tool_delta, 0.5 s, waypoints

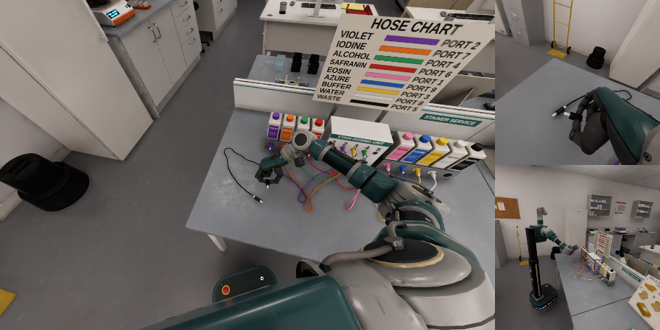R 77 629 333, -6 92 -38, -98 2 18, 2, tips 18 34 106, 19 57 107, 6 45 62, -10 43 56, -22 42 51. Base. Head -15 56. Camera 1515, 0 83 56, 100 0 0

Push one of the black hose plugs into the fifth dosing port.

R500497488474496564498t501507497i501493496m500500500r500500500l500500500 B500500500
